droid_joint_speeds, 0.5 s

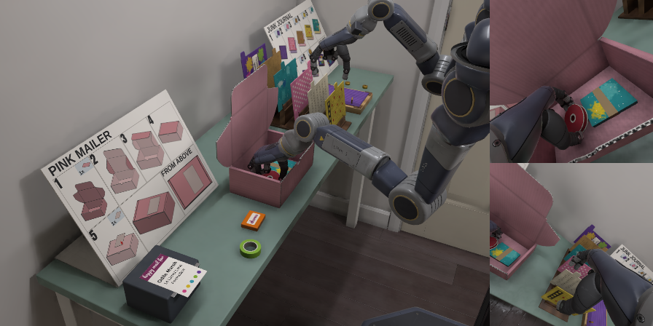R joints 49 45 -52 112 31 -99 22, 492 -237 244, 0 0 -100, 100 1 0, 74, tips 15 2 124, 24 91 125, 6 91 126, -10 41 66, -21 39 59. L joints -38 21 20 76 -20 -60 22, 549 38 21, 3 0 -100, -100 0 -3, 46, tips 15 -14 124, 24 -76 125, 6 -75 125, -10 -43 56, -22 -41 51. Torso joints 641. Base. Camera 75 1045 815, 40 -73 -56, -88 -48 -1

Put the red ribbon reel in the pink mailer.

[0.00, 0.00, 0.00, 0.00, 0.00, 0.00, 0.00, 0.23, 0.000, 0.000, 0.000, 0.000, 0.000, 0.000, 0.000, 0.000, 0.000, 0.000, 0.000, 0.000, 0.000, 0.000, 0.000, 0.03, -0.02, 0.01, 0.03, 0.03, 0.00, -0.05, 0.67, 0.000, 0.000, 0.000, 0.000, 0.000, 0.000, 0.000, 0.000, 0.000, 0.000, 0.000, 0.000, 0.000, 0.000, 0.000, 0.000, 0.000, 0.000, 0.000]
